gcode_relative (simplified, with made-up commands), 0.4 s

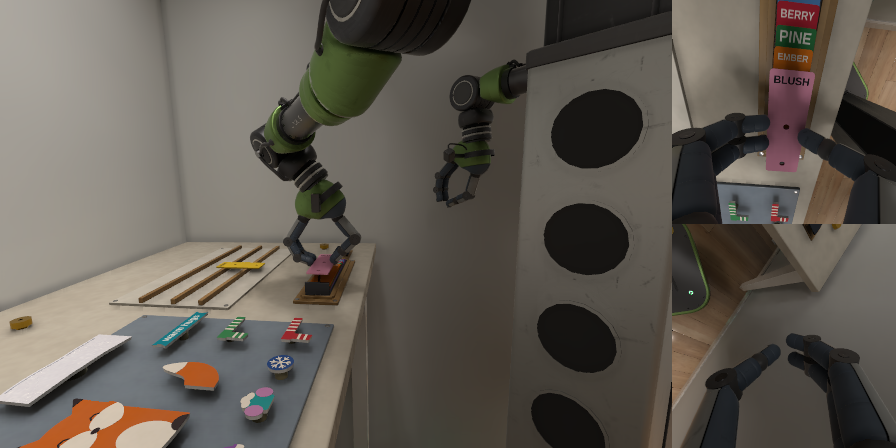R 277 -224 134, 53 0 -85, 85 0 53, 6, tips 0 -13 146, 12 11 147, -12 11 147. L 276 139 41, 0 0 -100, -70 -71 0, 27, tips 0 22 129, 12 -22 131, -12 -22 131. Base. Camera -231 466 218, 80 -57 -17, -58 -81 -3

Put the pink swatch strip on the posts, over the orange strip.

T1 G91 G1 X0.3 Y0.0 Z-0.1 A0.0 B0.0 C0.0 S6.0
T2 G91 G1 X1.2 Y-1.0 Z-1.3 A0.0 B0.0 C0.0 S12.2
